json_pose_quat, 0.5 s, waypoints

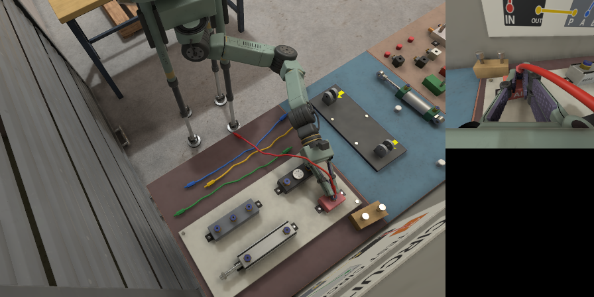R 941 211 74, 98 -4 -22, -3 -100 4, 10. Base. Camera 1121 -121 960, -44 7 -90, 33 94 -9
{"arm": {"position": [0.941, 0.211, 0.074], "rotation": [0.025, 0.780, 0.001, 0.625], "gripper": 0.010}, "base": [0.000, 0.000, 0.000]}

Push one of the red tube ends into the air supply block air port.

{"arm": {"position": [0.938, 0.211, 0.089], "rotation": [0.019, 0.836, -0.010, 0.548], "gripper": 0.000}}
